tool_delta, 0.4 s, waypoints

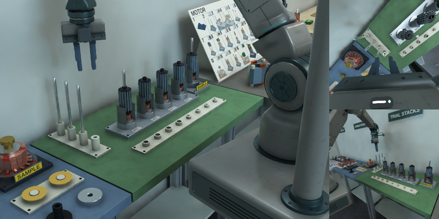R -218 387 1110, 0 100 0, 97 0 25, 26. Camera 1407, -1 43 90, 100 1 0

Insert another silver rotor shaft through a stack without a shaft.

R485469526500500500500
